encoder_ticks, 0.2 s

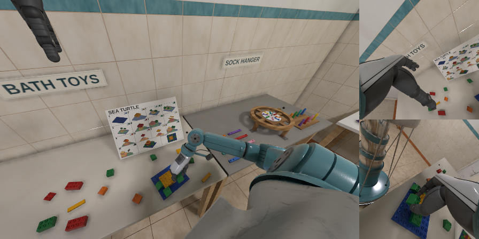R joints 10 50 -24 112 79 -73 -60, 332 -232 66, 0 0 -100, 4 100 -1, 15, tips 15 26 124, 16 67 125, 7 44 63. L joints 122 -5 -57 62 64 -114 59, 472 -32 598, 0 0 -100, -100 0 0, 96, tips 15 12 123, 21 -106 124, 4 -106 125. Torso joints 386. Base. Camera 110 -54 635, 61 -50 -62, -63 -77 0
2167,2619,1779,3322,2951,1220,1368,15,15,26,124,16,67,125,7,44,63,3433,1993,1397,2756,2778,751,2715,96,15,12,123,21,-106,124,4,-106,125,386,0,0,2048

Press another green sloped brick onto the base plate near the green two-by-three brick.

2168,2602,1762,3316,2935,1225,1361,0,16,39,121,17,53,122,7,45,63,3433,1994,1397,2756,2778,751,2716,96,15,12,123,21,-106,124,4,-106,125,386,0,0,2048
